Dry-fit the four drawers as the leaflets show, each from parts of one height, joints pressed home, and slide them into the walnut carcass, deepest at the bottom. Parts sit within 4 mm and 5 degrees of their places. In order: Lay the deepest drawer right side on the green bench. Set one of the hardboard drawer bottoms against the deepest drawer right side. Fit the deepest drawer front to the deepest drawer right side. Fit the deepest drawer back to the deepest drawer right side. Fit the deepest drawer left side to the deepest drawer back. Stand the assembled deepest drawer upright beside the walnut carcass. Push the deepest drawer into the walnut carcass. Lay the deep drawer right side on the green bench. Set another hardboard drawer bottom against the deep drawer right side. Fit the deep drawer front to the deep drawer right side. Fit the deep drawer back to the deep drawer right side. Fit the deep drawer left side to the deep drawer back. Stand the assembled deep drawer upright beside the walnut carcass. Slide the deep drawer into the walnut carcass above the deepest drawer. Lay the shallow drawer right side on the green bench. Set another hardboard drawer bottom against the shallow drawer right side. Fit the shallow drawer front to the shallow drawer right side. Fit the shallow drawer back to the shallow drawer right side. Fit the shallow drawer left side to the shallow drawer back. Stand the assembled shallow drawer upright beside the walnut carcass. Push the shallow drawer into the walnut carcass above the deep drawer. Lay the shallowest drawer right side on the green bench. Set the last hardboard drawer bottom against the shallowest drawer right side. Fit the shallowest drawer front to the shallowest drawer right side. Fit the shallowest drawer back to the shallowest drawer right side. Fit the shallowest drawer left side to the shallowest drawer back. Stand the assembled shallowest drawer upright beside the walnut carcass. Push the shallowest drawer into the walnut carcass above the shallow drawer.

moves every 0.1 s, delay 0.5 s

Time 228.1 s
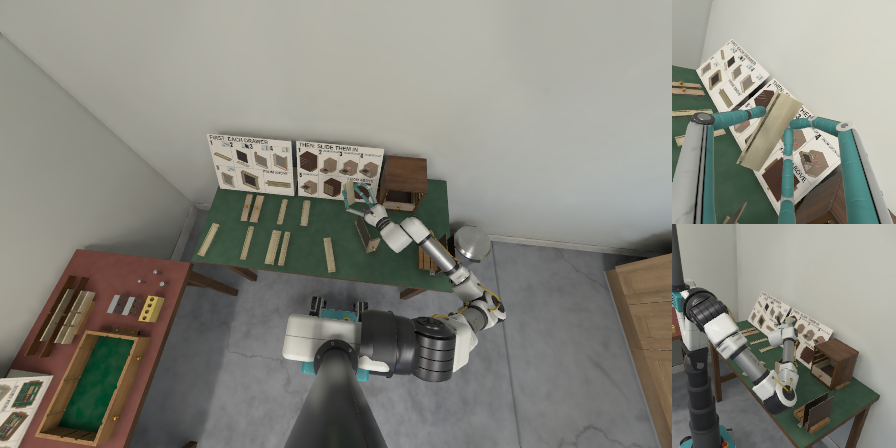C566 R517721385452514586587498549032t500463699i506513695m492513695e615724259

R502510498
hold
hold
hold
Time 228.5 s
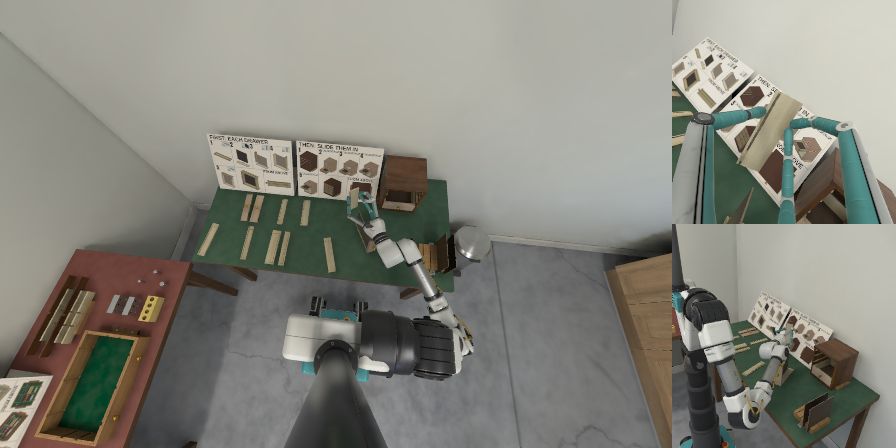C566 R523729381464504593593499536032t500463699i506513695m492513695e594741237

R499499499i496476493m504478494
R504499501500501500500
R509499502500502500500
R513500504500503500500e499500496
